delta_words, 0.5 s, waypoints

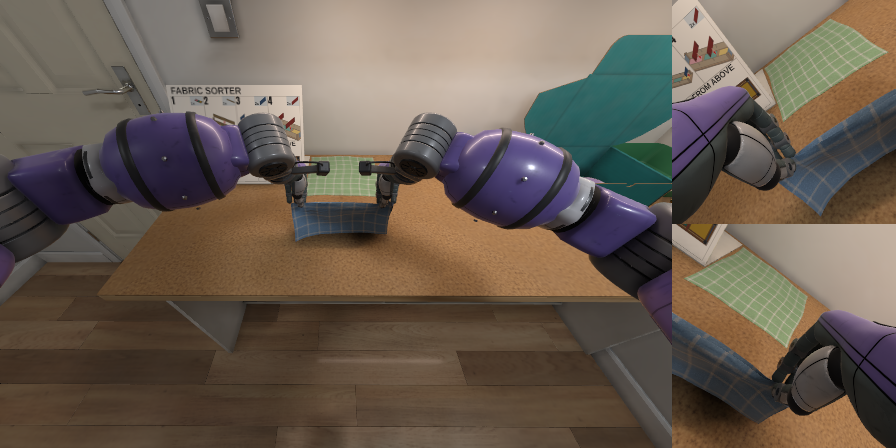R 112 348 408, 0 100 1, 1 -1 100, 0, tips 16 43 122, 21 58 125, 5 59 124, -13 56 122. L -86 349 411, 0 100 1, -1 1 -100, 0, tips 16 -44 122, 21 -59 125, 4 -59 125, -12 -55 122. Base. Head 0 46. Camera 463, 0 72 70, 100 0 0

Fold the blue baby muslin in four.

R up 25 away 22t500507498i499495498m500497500r500499500 L up 25 away 21t501493497i499507498m500503499r500501500 B500500500 E500501
